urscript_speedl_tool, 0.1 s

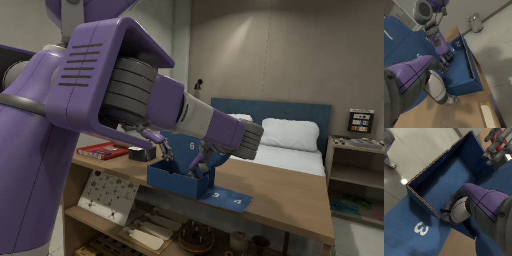R 73 362 865, 42 91 0, -81 37 45, 0, tips 19 39 124, 21 53 121, 5 48 116, -9 108 121. L -143 289 941, 9 99 8, -97 7 22, 83, tips 15 -11 124, 21 -102 126, 5 -116 126, -12 -68 122. Base. Camera 1192, 1 15 99, 100 -6 0

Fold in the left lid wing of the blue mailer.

speedl(in_tool([0.000, 0.000, 0.000, 0.00, 0.00, 0.00]), a=5) # right
rq_move(255) # right
set_thumb([-0.019, 0.001, 0.001]) # right
set_index([0.000, 0.000, 0.000]) # right
set_middle([0.000, 0.000, 0.000]) # right
set_ring([-0.007, 0.012, 0.001]) # right
speedl(in_tool([-0.008, 0.125, -0.039, 0.07, -0.05, -1.02]), a=5) # left
rq_move(16) # left
set_thumb([0.000, 0.000, 0.000]) # left
set_index([0.000, 0.000, 0.000]) # left
set_middle([0.000, -0.052, -0.028]) # left
set_ring([0.000, 0.000, 0.000]) # left
set_base([0.000, 0.000, 0.00])
